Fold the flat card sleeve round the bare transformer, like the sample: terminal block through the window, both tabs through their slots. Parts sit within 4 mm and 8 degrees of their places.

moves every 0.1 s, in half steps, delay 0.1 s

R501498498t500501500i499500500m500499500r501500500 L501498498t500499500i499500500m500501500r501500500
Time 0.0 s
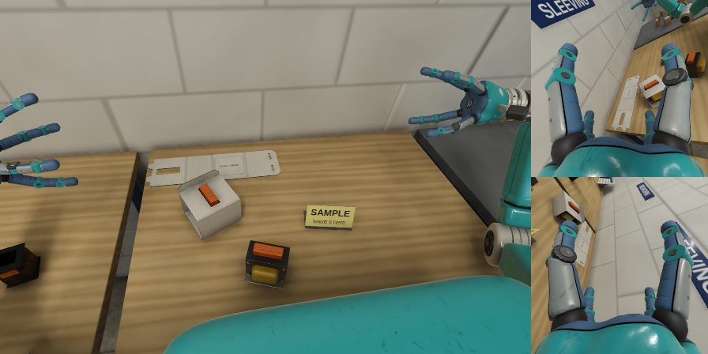C547 R582570368402507516512460591126t500427623i572500623m500572623r428500623e635627320 L416574332586507551551480416126t500573623i573500623m500427623r427500623e393622261

R492504503493504497500t500509500i491500500m500491500r509500500 L504508510494492500500t500491500i491500500m500509500r509500500
R479516509479508493500t500512500i488500500m500488500r512500500 L511522531483480499500t500488500i488500500m500512500r512500500
R463528515465514490500t500511500i489500500m500489500r511500500 L516538550470466499500t500489500i489500500m500511500r511500500
R453536519454520485500t500508499i490500499m500490499r510500499 L521548565461456499500t500492500i489500500m500511500r511500500
R450540522449522483500t500506500i489500500m500489500r510500500 L523552570457452499500t500494500i489500500m500511500r511500500
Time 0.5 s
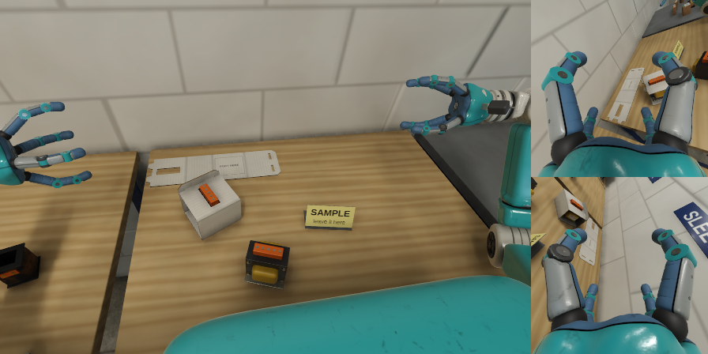C547 R576576371404517521517478596107t500440623i560500624m500560624r440500624e636626319 L418580341575516564565467432107t500560623i560500623m500440623r440500623e392623258

R450540522446524484500t500505500i489500500m500489500r511500500 L523552570455450499500t500495500i489500500m500511500r511500500
R451538523444524483500t500505500i488500500m500488500r512500500e493474523 L523552570455448499500t500495500i489500500m500511500r511500500e482456512
R452536521444522483500t500507500i489500500m500489500r511500500e484470528 L521548569454448501500t500494500i489500500m500511500r511500500e488450534
R452536521446522484500t500508500i489500500m500489500r511500500e479468530 L521548569455450499500t500492500i489500500m500511500r511500500e496450557
R454536522447524482500t500508500i488500500m500488500r512500500e474466532 L521548569457450499500t500491500i488500500m500512500r512500500e510458576
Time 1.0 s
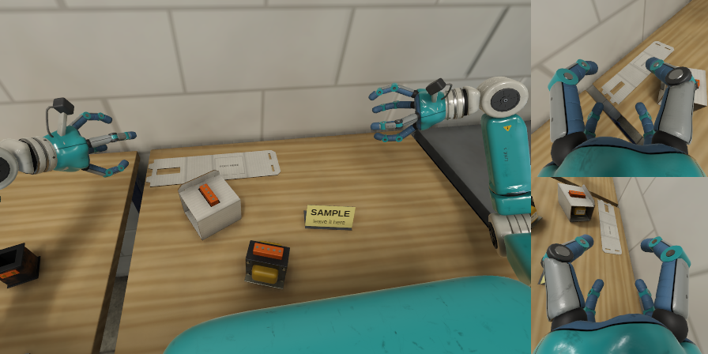C547 R563587378414544525538523590081t500449623i544500623m500544623r456500623e635620324 L423596361541547579585449487082t500551624i544500624m500456624r456500624e388613260

R454536522445524481500t500508500i488500500m500488500r512500500 L521548569457448499500t500491500i488500500m500512500r512500500e526468595
R451536523444522483500t500509500i494500500m500494500r505500500 L520546571455448499500t500492500i495500500m500505500r505500500
R451538523446522484500t500512500i494500500m500494500r506500500 L520548571455450499500t500488500i494500500m500506500r506500500
R451536523446524484500t500512500 L522548572459450500500t500488500
R451538523447524482500t500504499i490500498m500490498r510500498 L522554568462454502500t500492498i485500496m500515496r515500496
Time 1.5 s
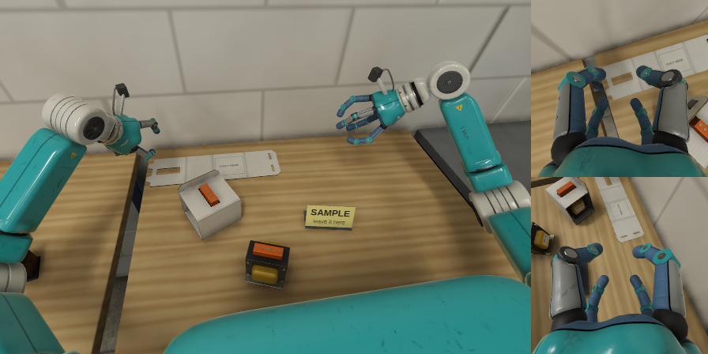C547 R550599384427567513561554558054t500464623i532500624m500532624r468500624e625611334 L428611381507577564576454547055t500536624i532500624m500468624r468500624e397604285

R449540524447522482500t500513496i478500492m500478492r522500492 L519560564466462499500t500496500i498500500m500502500r502500500
R449548524450522486500t500502500i501500500m500501500r499500500 L514566549477472499500t500498500i501500500m500499500r499500500
R451558523454520485500t500501501r494500502 L507572531489486500500
R466560514468514489500 L500568515497496501500
R483552504 L497560507
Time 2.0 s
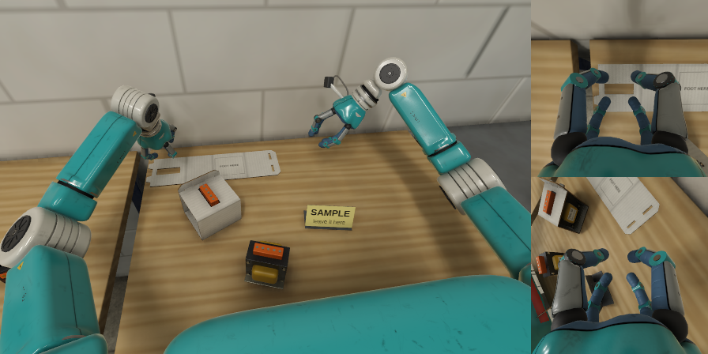C547 R537613391439579492577562516042t500471623i526500623m500526623r474500623e608603341 L431629394493589545560468573045t500530623i529500623m500471623r471500623e414602304

R498534499498502499500 L498538504
R503512499
R501498498500500500500 L501500498
R501496498
hold
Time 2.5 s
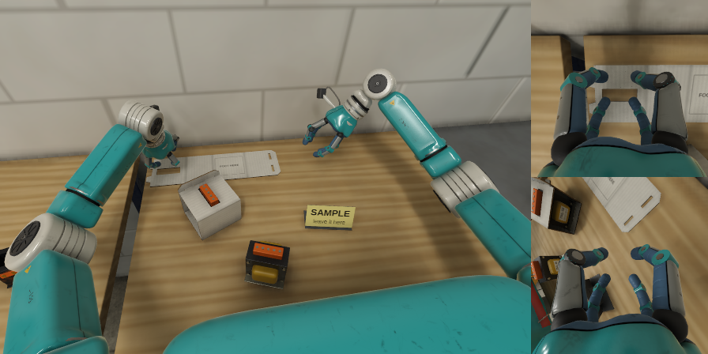C547 R536620391439579490578561513046t500470623i530500623m500530623r471500623e605605340 L431637395493589545560468573045t500529623i529500623m500471623r471500623e415606304

hold
hold
R501494498 L500492496
R501492498
hold
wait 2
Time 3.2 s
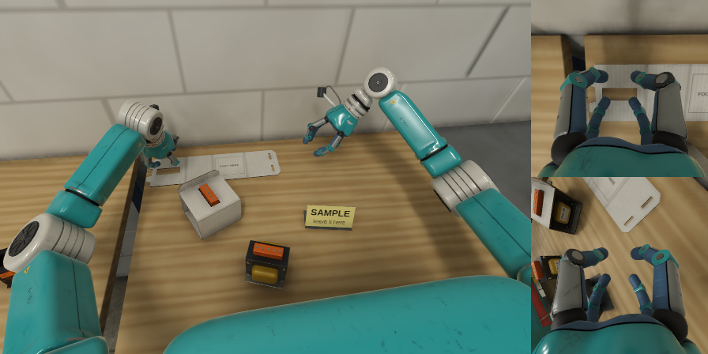C547 R536619391439579490578561513046t500470623i530500623m500530623r471500623e605605341 L431636395493589545560468573045t500529623i529500623m500471623r471500623e415606304

L502518501
L503538503e513524501
L503542503
L504530500500502500500
R500498496 L516516492500514500500
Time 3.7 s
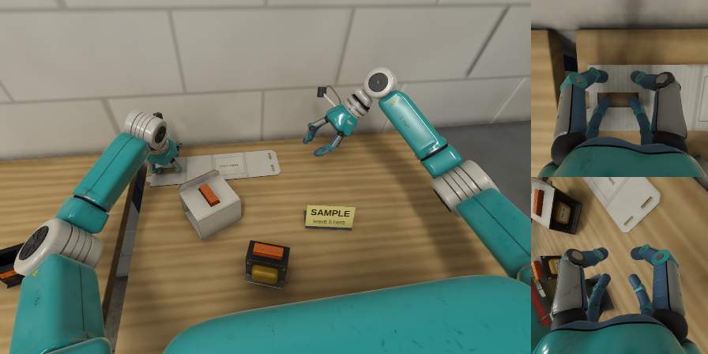C547 R536619391439579490578561513046t500470623i530500623m500530623r471500623e605605340 L432644396493589545560468573045t500529623i529500623m500471623r471500623e416609303

L532506485500528500500
L557506478500534500500m500498501
L573504470498534499500r496500501
L574504468498526499500m500497502
L560504475501514498500m500496502r495500502
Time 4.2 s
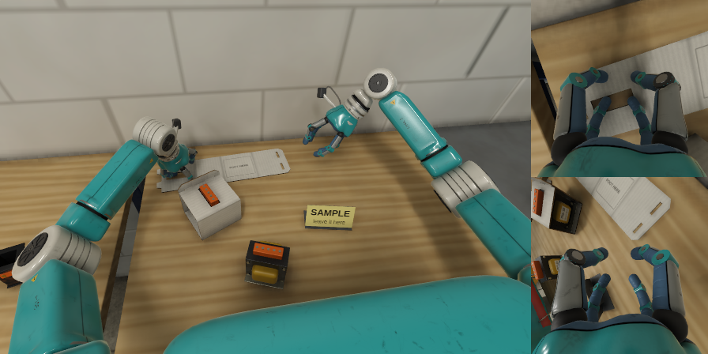C547 R536619391439579490578561513046t500470623i530500623m500530623r471500623e605605340 L444644391504589545577469556043t500529623i529500623m500473622r473500622e415612302

L537504485499506497500r494500502
L515506491498502499500m500495502r494500502
L504506495
Lm500495501r494500502
L502502496t500504500i504500500m500490501r489500501
L502476496t500512500i512500500m500480501r479500501
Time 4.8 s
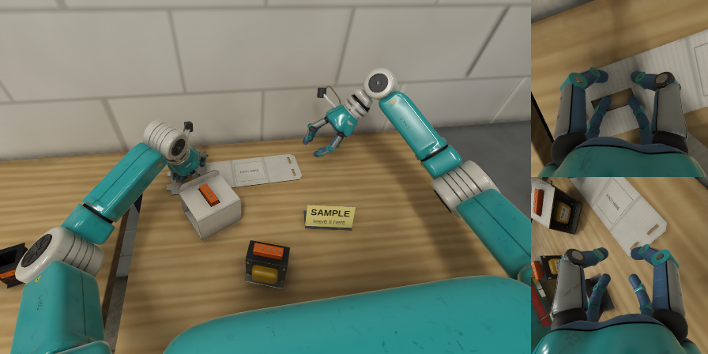C547 R536619391439579490578561513046t500470623i530500623m500530623r471500623e605605340 L450644389506589545579468553044t500529623i529500623m500472623r472500623e416613301

L502446496t500520500i520500500m500469499r467500499
R501496498 L504414495500496500500t500525500i525500500m500464496r462500496
L510398491500492500500t500527500i528500500m500474498r474500498e505460519
L519386486502486501500t500518500m500487500r488500500
L530386475502478501500t500510499i512500499r498500501
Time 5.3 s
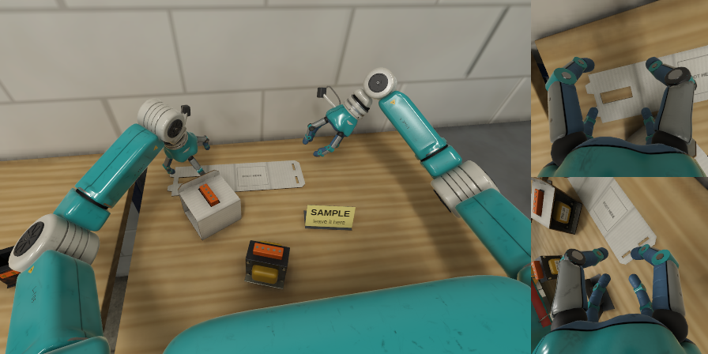C547 R536619391439579490578561513046t500470623i530500623m500530623r471500623e605605340 L452628388505589545577468555109t500557624i555500624m500435622r434500622e416606305

L546400456502468501500m500501501
L561422437502460501500t500502500e513438521
L572450421501454503500t500501500e508424516
L575472412499450502500e516422518
L579484409500448500500e529420519
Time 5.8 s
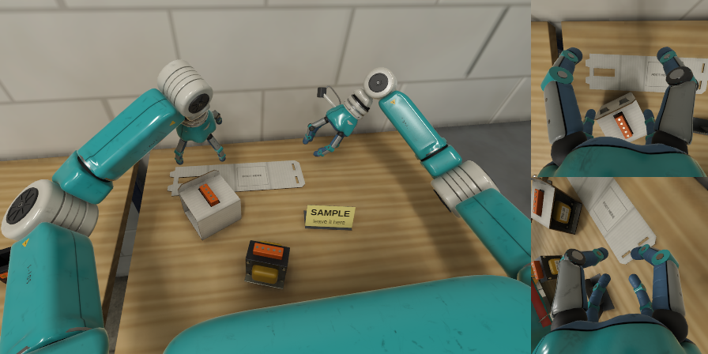C547 R536619391439579490578561513046t500470623i530500623m500530623r471500623e605605340 L465605375489588546557468576123t500568623i567500623m500432623r432500623e419589310

Re494504498 L581486408502446501500e547416522
L582486406502444501500e566412523
L582486406500444500500e577410519
L582482406502444501500e590404512
L582484406502444501500e598400499
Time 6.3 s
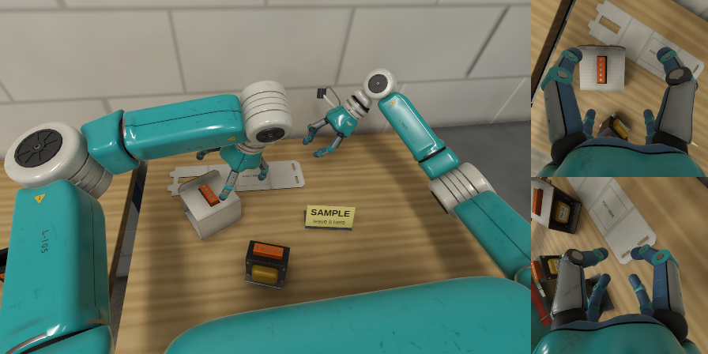C547 R536620391439579490578561513046t500470623i530500623m500530623r471500623e605606340 L486602350468588536514467593122t500568623i567500623m500432623r432500623e434566316

L580490406502444501500e603402486
L579494409502446501500e606408475
L570514414503452499500e597426469
L556534423501458498500e585450472
L536542444500468500500e562482487
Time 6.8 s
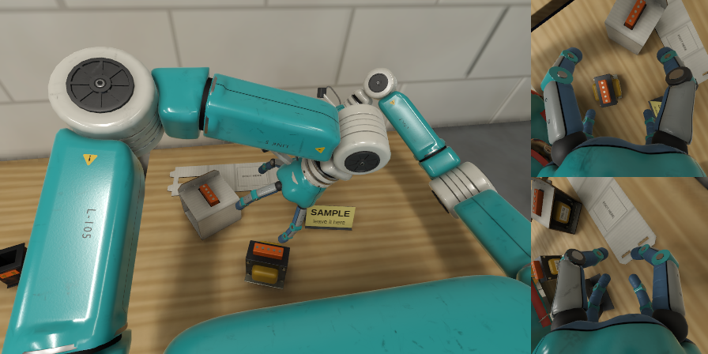C547 R537619391439579490578561513046t500470623i530500623m500530623r471500623e605606340 L507602325453586518469465588122t500568623i567500623m500432623r432500623e461541311

L524538462500478500500e539506499
L512524481
L503506493501496498500
hold
hold
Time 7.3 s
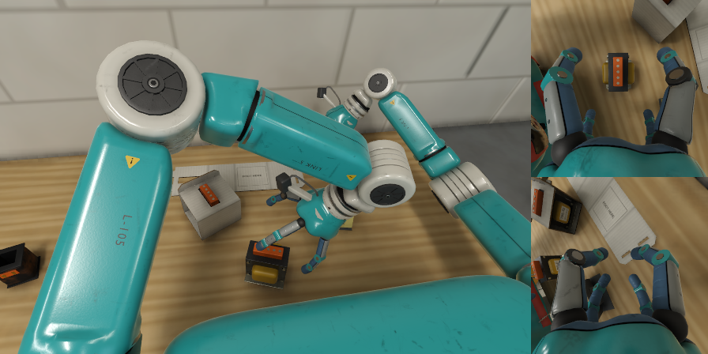C547 R536619391439579490578561513046t500470623i530500623m500530623r471500623e605606340 L513610316451587510453464581122t500568623i567500623m500432623r432500623e471540310

L500518500t500496500i496500500m500505500r505500500
L498540499500502500500t500488500i488500500m500512500r513500500
L494552498i488500500m500512500r512500500
L493556497t500492500i488500500m500512500r512500500
L490554498t500495500i488500500m500512500r512500500
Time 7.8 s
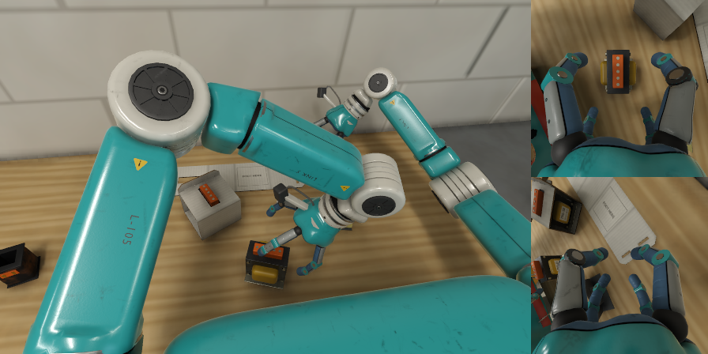C547 R536619391439579490578561513046t500470623i530500623m500530623r471500623e605606340 L512618316451587510454465581103t500558623i558500623m500441623r442500623e472543312

L489548500t500496500i488500500m500512500r513500500
L489542500t500495500i488500500m500512500r512500500
L487538501t500493500i488500500m500512500r512500500
L488532502t500491500i488500500m500512500r512500500
L491524501t500491500i495500500m500501500r505500500
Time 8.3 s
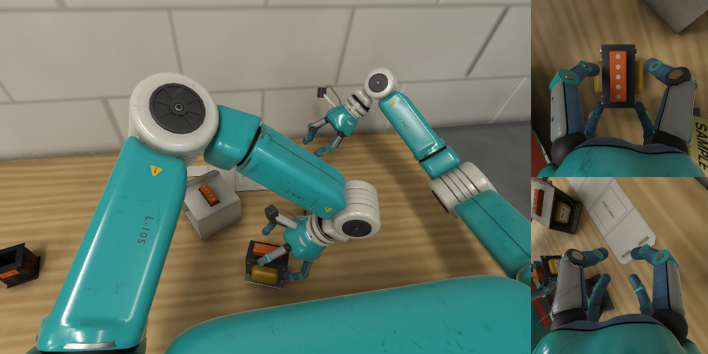C547 R536619391439579490578561513046t500470623i530500623m500530623r471500623e605606340 L509631316451587510454465581079t500550624i541500623m500458623r459500623e472551315

L496514500500500500500t500491500i499500500m500498500r499500500
Lt500488500r499500500
Lt500494499i488500498m500513498r512500498
Lt500485496i471500491m500530491r529500491
L500496500t500475489i456500479m500544479r542500479
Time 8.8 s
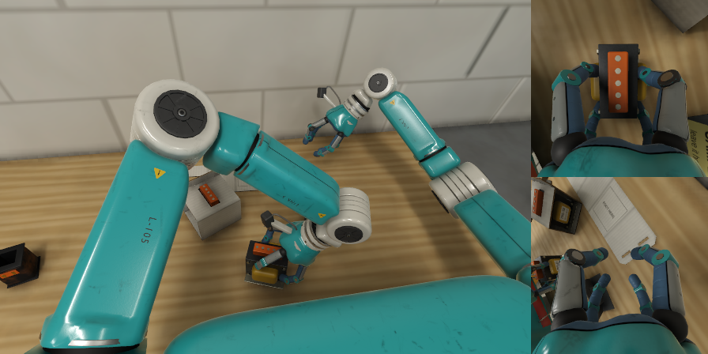C547 R536619391439579490578561513046t500470623i530500623m500530623r471500623e605606340 L508635316451587509453465581064t500537624i540500623m500460623r462500623e472553316

L500488500t500472488i455500476m500544477r544500476
L500476500t500474489i457500478m500542479r542500478
L500456500t500476490i459500479m500540480r541500479
L502438496t500477490i460500480m500539481r540500480
L504424495t500478491i461500481m500538482r539500481
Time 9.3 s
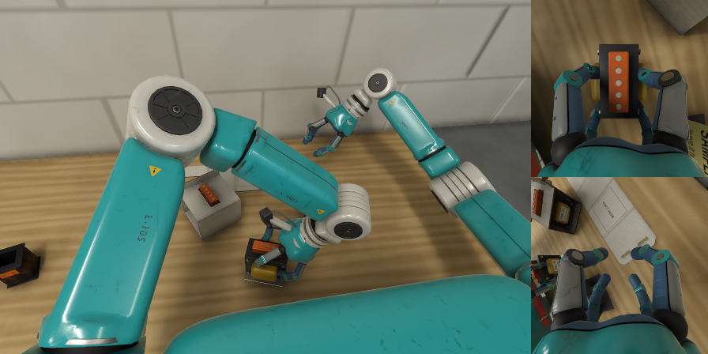C547 R536620391439579490578561513046t500470623i530500623m500530623r471500623e605606340 L508632317451587509453465581059t500536623i537500623m500463623r464500623e470551315

L503422497i461500482
L503428499t500478492m500538483r538500482
L503432497
L503432497
L503432499499504502500
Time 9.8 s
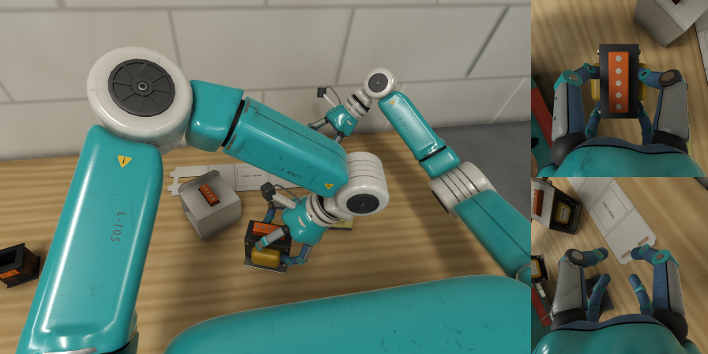C547 R536619391439579490578561513046t500470623i530500623m500530623r471500623e605606340 L508615317451587509453465581059t500536622i537500623m500463623r464500623e467541311

L498438510500518500500
L494446524502534501500
L492464536501550503500
L491482544501562503500
L488492549500566500500
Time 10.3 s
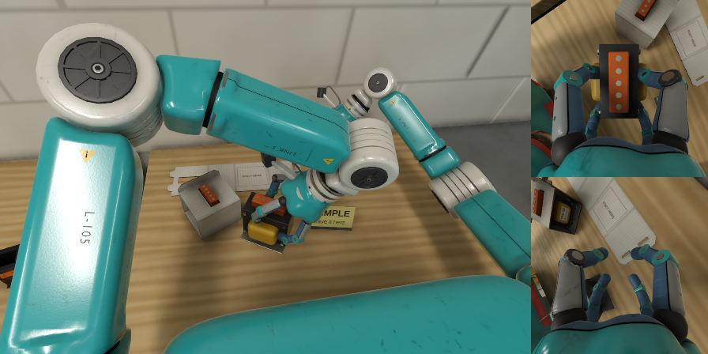C547 R536619391439579490578561513046t500470623i530500623m500530623r471500623e605606340 L507602322455587521474465590059t500536622i537500623m500463623r464500623e461536308

L486492550500568500500
L485492548502568501500
L485490546502568501500
L486490548502568501500e431516493
L485490552502568501500e428520490
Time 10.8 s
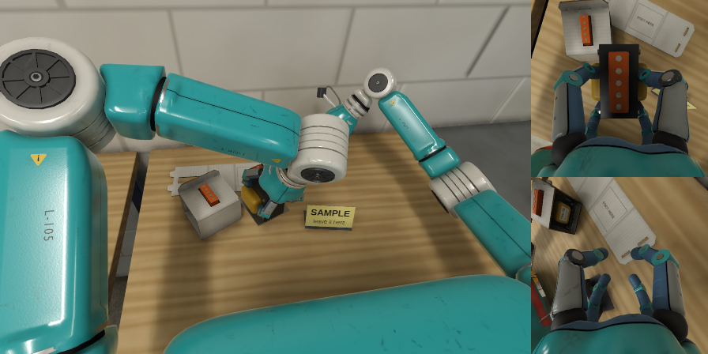C547 R536619391439579490578561513046t500470623i530500623m500530623r471500623e605606340 L503603337476587543533465588059t500536622i537500623m500463623r464500623e445540309

L482490553500568500500e429526488
L482488553500568500500e430530486
L483488556503568499500i461501481r538501481e434534486
L484488554503568499500i461501481r538501481e445532486
L485488557503568499500i461501481r538501481e456534491
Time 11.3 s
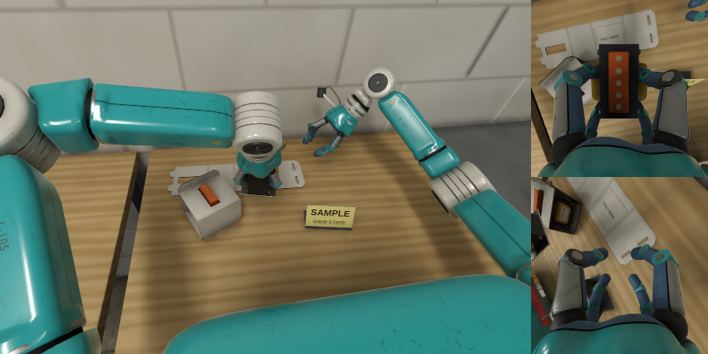C547 R536619391439579490578561513046t500470623i530500623m500530623r471500623e605606340 L499603353507587548579465551059t500536622i537500623m500463623r464500623e426549306

L484488558503568499500i461501481m500538482r538501481e468540498
L484488560503568499500i461501481r538501481e481544505
L486488559503570499500i461502481r538502481e496544514
L488486560503570499500i461502481r538502481e512544522
L488486560503568499500i461502481r538502481e529542529
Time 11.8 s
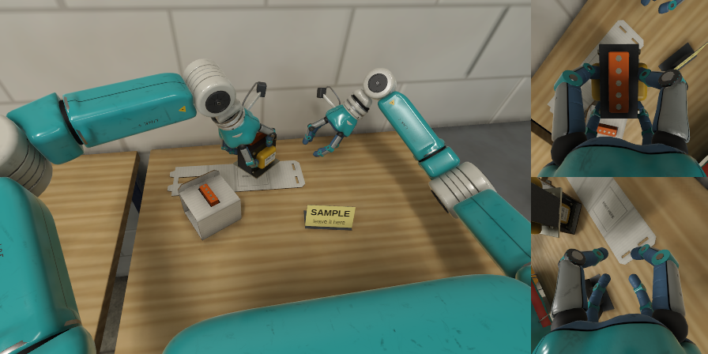C547 R536620391439579490578561513046t500470623i530500623m500530623r471500623e605606340 L495603370535587534593465494059t500536622i537500623m500463623r464500623e419560307

L488486560503566499500i461502481r538502481e550534536
L489488558503562499500i461502481r538502481e568528539
L492506546503550497500i461502481r538502481e567528537
L493532534503538497500i461502481r538502481e555534525
L495552517503522499500i461502481r538502481e532534516
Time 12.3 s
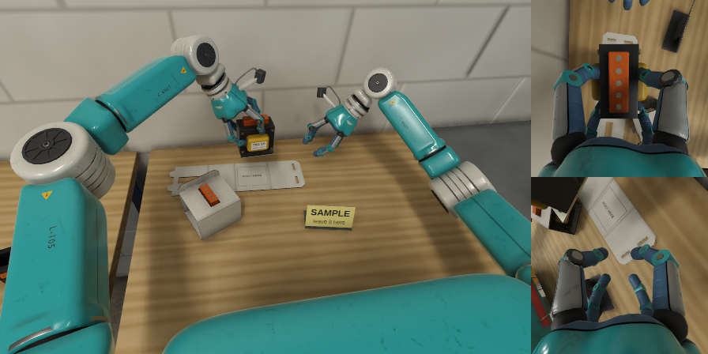C547 R537619392439579490578561513046t500470623i530500623m500530623r471500623e605605340 L492604386548587510575465444059t500536622i537500623m500463623r464500623e434570317

L498560506i461502481r538502481e505536504
L499560497i461502481r538502481e491534501
L498558495501500498500i461502481r538502481e493534501
L500552496i461502481r538502481e496532500
L500546496i461502481r538502481e497530501
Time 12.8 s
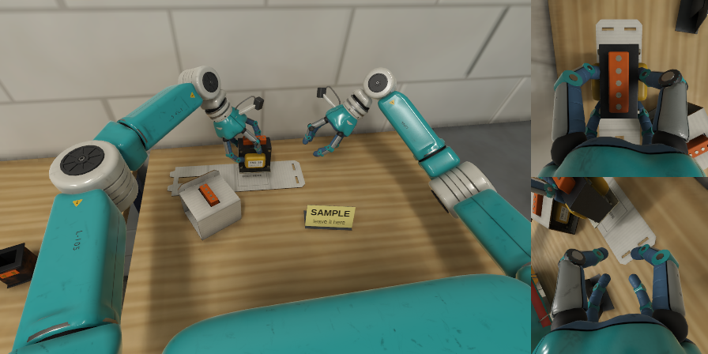C547 R536619391439579490578561513046t500470623i530500623m500530623r471500623e605606340 L492623388549587505569465437059t500536622i537500623m500463623r464500623e437580319

L500526496i461502481r538502481e499518502
Li461502481r538502481e499502502
Li461502481r538502481
Li461502481r538502481
Li461503481r538503481
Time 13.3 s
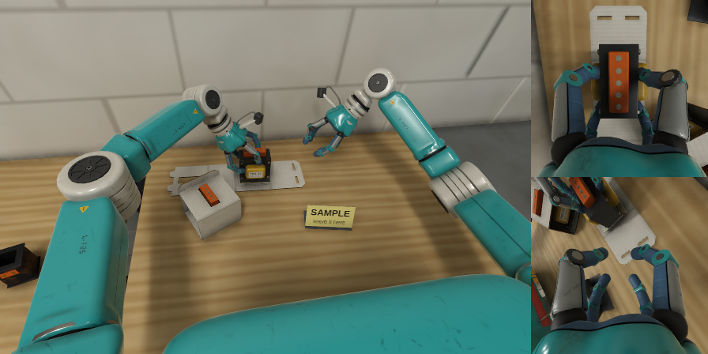C547 R536620391439579490578561513046t500470623i530500623m500530623r471500623e605606340 L492631388549587505569465437059t500536622i537500623m500463623r464500623e437585319

Li461503481r538503481
Li461503481r538503481
Li461503481r538503481
Li461503481r538503481
Li461503481r538503481
Li461503481r538503481
Li461503481r538503481
L498488495i461503481r538503481
L492494494i461503481r538503481
L489498495i461503481r538503481
L493502497i461503481r538503481
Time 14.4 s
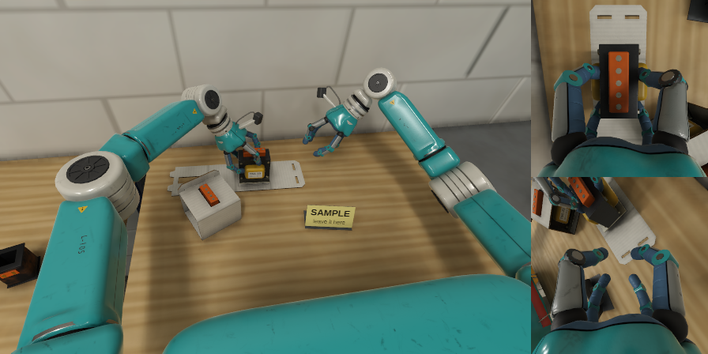C547 R536620391439579490578561513046t500470623i530500623m500530623r471500623e605606340 L491632388549587506569465437059t500536622i537500623m500463623r464500623e436585318

L499500497t500479493i461503481r538503481
L500502496i461503481r538503481
L500502496i461503481r538503481
Li461503482r538503481
Li461503482r538503481
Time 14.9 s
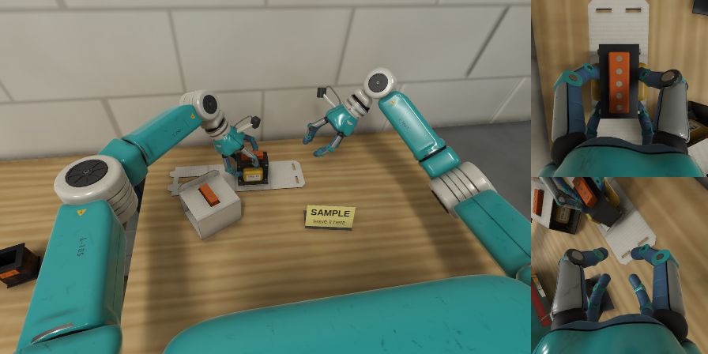C547 R536619391439579490578561513046t500470623i530500623m500530623r471500623e605606340 L490634388550586506569465437059t500536622i537500623m500463623r464500623e435586318

Li461503481r538503481
Li461504481r538503481
R499500497 L502506496t500485496i473502491m500526491r527502490
R496510494500502500500 L502508496t500497499i493501499m500507499r507501499
R495522491 Lt500501500i501500500m500499500r499500500
R493528491500502500500 Lt500502500i502500500m500498500r498500500
R493528491 L499500497t500503500i502500500m500497500r497500500
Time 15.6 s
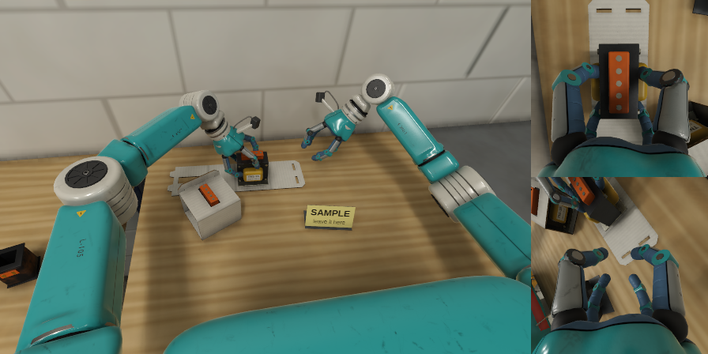C547 R536623390439579491578561512046t500470623i530500623m500530623r471500623e605608340 L490634388550586506569465437063t500538623i540500623m500461623r462500623e435587318

R494526489500502500500 L493480497t500505500i504500500m500496500r495500500
R494524489500504500500 L487456495t500511500i510500500m500490500r488500500
R492524488 L481438494m500490500r490500500
R492526488500502500500 L478434495t500506500i506500500m500494500r494500500
R493526491500502500500 L482442497i502500500
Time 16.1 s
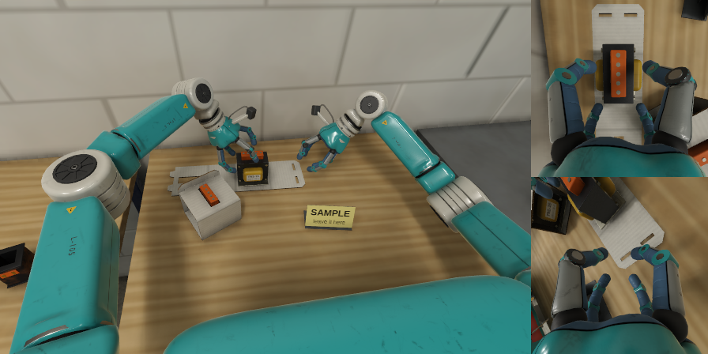C547 R533631388439579492578561510046t500470623i530500623m500530623r471500623e606614337 L487625387550587506569465437084t500549623i549500623m500451623r451500623e433583317

R495522491 L488454497
R497510492 L494476498
L498490499
hold
hold
hold
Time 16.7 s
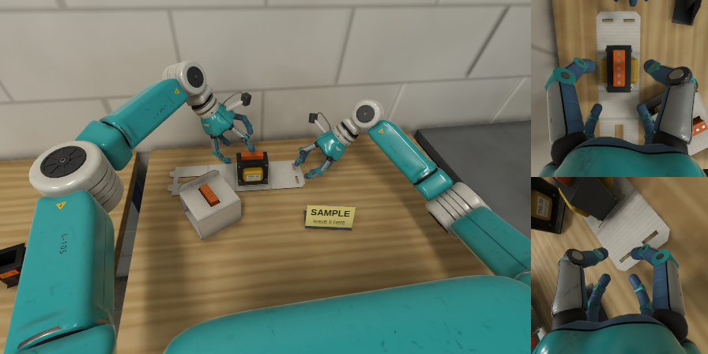C547 R532635386439579492578561510046t500470623i530500623m500530623r471500623e606617336 L485618387550587506569465437086t500549623i550500623m500450623r451500623e432578317

hold
L501498498
L501500498
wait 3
L472488499496490498500t500493500i494500500m500506500r506500500
L442482500491480496500t500487500i488500500m500512500r512500500
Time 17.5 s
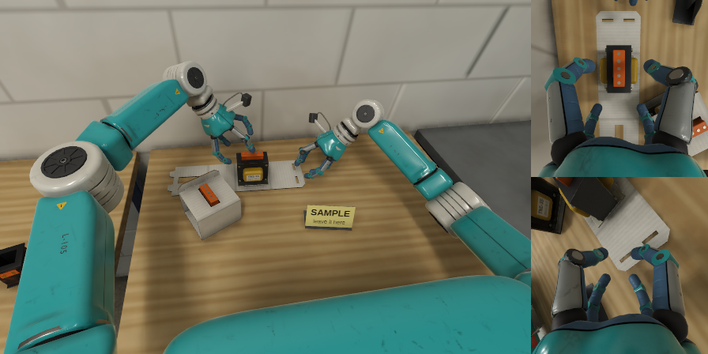C547 R532635386439579492578561510046t500470623i530500623m500530623r471500623e606617336 L485618387550587506569464437085t500549623i549500623m500450623r451500623e432578317

L415478497486470492500i488500500m500512500r512500500
R500498500 L398482495482464490500t500488500i488500500m500512500r512500500
R500504500 L392500483479456489500t500495500i495500500m500505500r505500500
R499510497 L395522472476450486500t500492498i487500497m500513497r513500497
R499514497 L401540463474448485500t500498500i497500500m500503500r503500500
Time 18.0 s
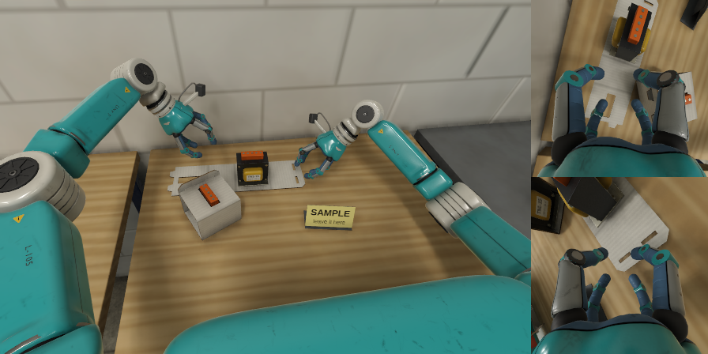C547 R532636387439579492578561510046t500470623i530500623m500530623r471500623e606617336 L459616385554583510582450471055t500534623i535500623m500465623r465500623e419578311

R499514497 L408550460473448487500t500497501i496500501m500504501r504500501
R501514498 L417556461475450487500t500492498i488500497m500512497r512500497e440522447
R501512498 L428560466479456489500t500499500i499500500m500501500r501500500e453522452
R501510498 L455564477486472492500t500501501e474528470
R501508498 L485564489495488496500i505500502m500495502
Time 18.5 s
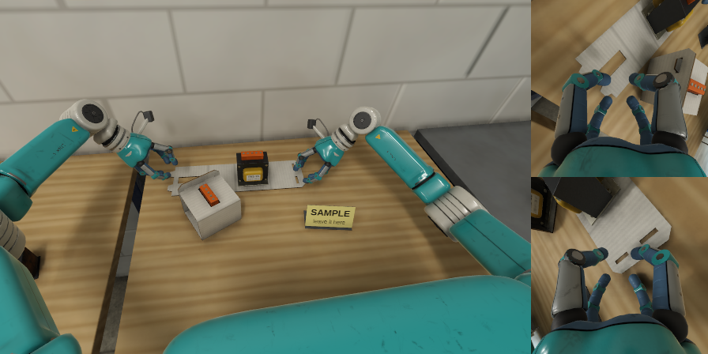C547 R532641386439579492578561510046t500470623i530500623m500530623r471500623e606619335 L436632376559579517577439520039t500527622i526500622m500474622r475500622e402585296

R503506499500502500500 L499552497r497500501
R501502498 L501532498
R501500498 L501514498
hold
hold
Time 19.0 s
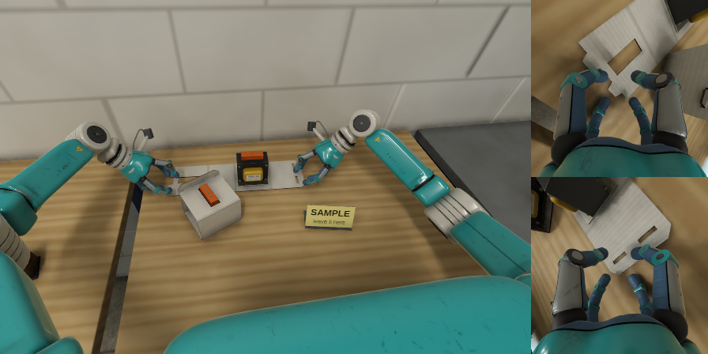C547 R532642387439579493578561509045t500470623i530500623m500529623r471500623e606620334 L436642376559579518575438522046t500530623i530500623m500471623r470500623e401591294

R491500496 L507498499
R483500495 L515500500
R482500497m500502501 L517500501
R484500498m500503501 L515500500
R488500497 L511500500m500498500
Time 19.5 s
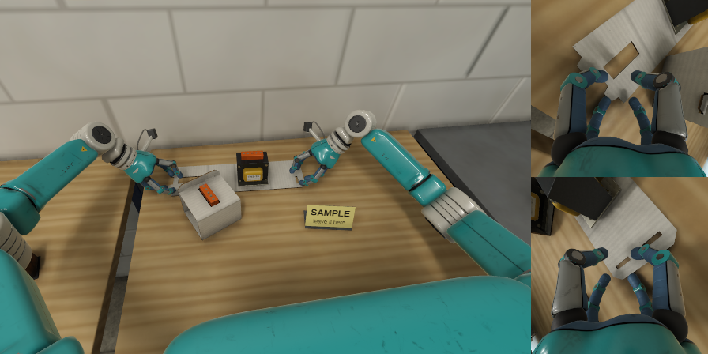C547 R529642386439579493579561509044t500470623i530500623m500528623r471500623e605620335 L438642376559579518576439522045t500530623i530500623m500471623r470500623e401591295

R489498495m500503501 L511498500498500499500
R491492496 L511490500
R491482496 L509480499m500501501
R491468496m500500501 L510468498m500504500
R489456495m500497500 L512456498m500506500
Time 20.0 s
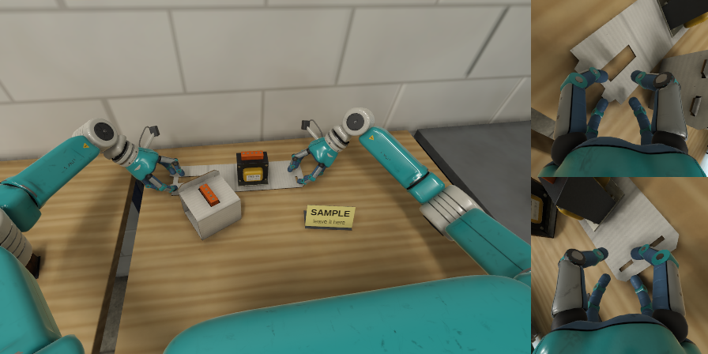C547 R528640386440579493579561509051t500470623i530500623m500535624r471500623e604619335 L440640376558579518576439523052t500530624i530500623m500465624r470500623e401590295

R484448496m500495500e484482508 L518448499m500508499
R476442494m500492499 L526444500m500510499
R464440494m500490498 L536440502m500512498
R452442491m500486498 L549442503m500515497
R441450491m500483497 L554450505m500516497
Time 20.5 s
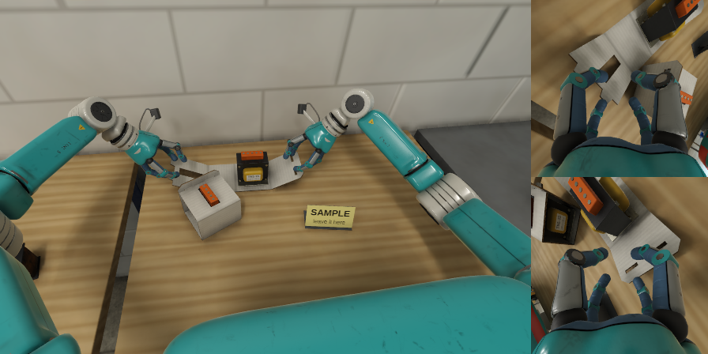C547 R523627386440580493579560509056t500470623i530500623m500540625r471500623e600612338 L444626377558580518576440523053t500530624i530500623m500463624r470500623e401583296

R433462489m500483497 L560460506m500515497
R435478490m500488498 L558474507
R449484492501498503500 L545478506503502497500
R484478496510488506500m500501502 L514472502512510498500m500496502
R519474501518478510500m500504502 L484470498519520501500m500492502
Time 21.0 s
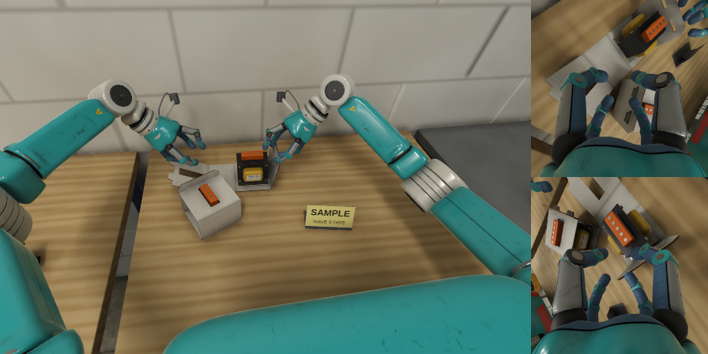C547 R509618384439579493578561511037t500470623i530500623m500521621r471500623e589604340 L457617378559579518576438520037t500530624i530500623m500479621r470500623e405579299

R547494511522476509500m500507502 L455496499522526500500m500492502
R561520519522474509500m500507501 L436528502523526501500
R566540523522474509500m500506501e544534492 L428546502523526501500
R566546523523474507500e540536488 L429548503523526501500
R566550523523474507500 L431550504523526501500
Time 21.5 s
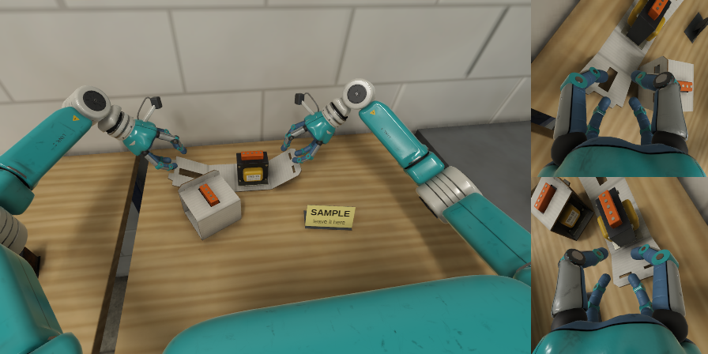C547 R523623388435575494567562541045t500470623i530500623m500528623r471500623e599609340 L442622379562576520578438489045t500530624i530500623m500471623r470500623e402583297

R564550524521474507500 L434550503525526502500
R555556519520474508500 L445558501525526502500
R544558514522474509500 L461562501523526501500
R527552507523474507500 L478554500523526503500
R514540504521476507500 L490540498523524503500
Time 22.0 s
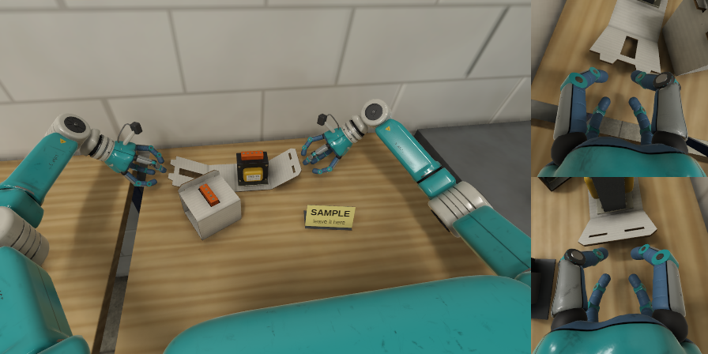C547 R538638394431572492549555568046t500470623i530500623m500529623r471500623e607616336 L428638380567572520572445458046t500530624i530500623m500471623r470500623e404594297

R504520500514484504500 L495520496514516502500
L499504497
hold
hold
R481496494 L520496500
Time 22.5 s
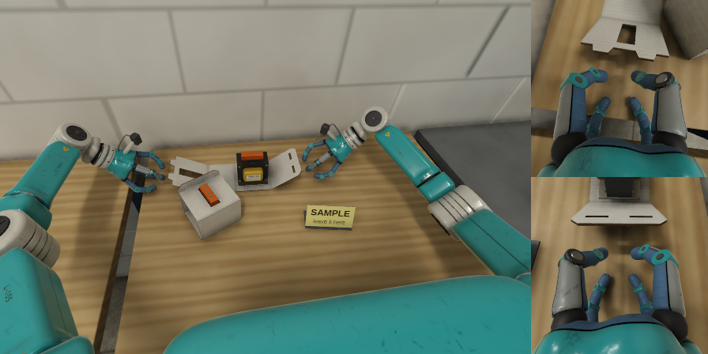C547 R539642394430571492541550576046t500470623i530500623m500529623r471500623e608618335 L427642380568571520568450447046t500530624i530500623m500471623r470500623e406597299

R466496493 L537494500
R469496491 L535482499
R483496495 L528468501
R490492498 L532460502
R494490498 L540462503e497476501
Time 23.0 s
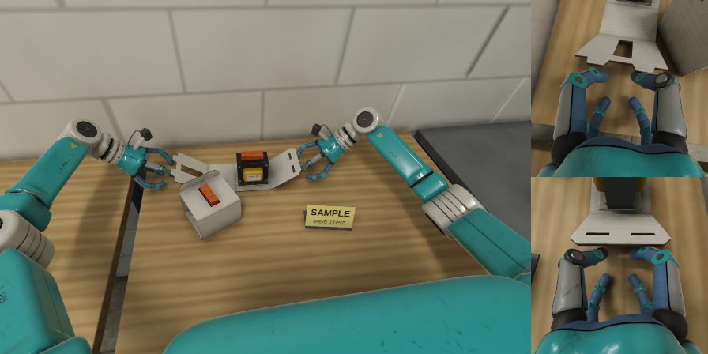C547 R533642393430571492541550576046t500470623i530500623m500529623r471500623e605618336 L435638381568571520568450447045t500530623i530500623m500471623r470500623e405596298

R496488498 L546486504e502490501
R496488498 L552510504t500500499
R494486498 L554522505500504500500
R494486498 L550522505500506500500
R494486498 L539520505500508500500
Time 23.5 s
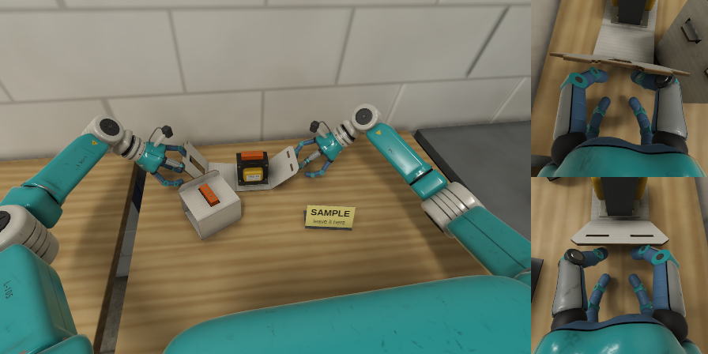C547 R531639393430571492542550576046t500470623i530500623m500529623r471500623e604617336 L448638382568571519567450445045t500529623i530500623m500471623r470500623e406595299

R493486497 L526516504500510500500
R491486496 L523492503502510501500
R493486497 L527466503502508501500t500500501
R493486497 L539440505500508500500t500501501
R491486496 L553428507500510500500
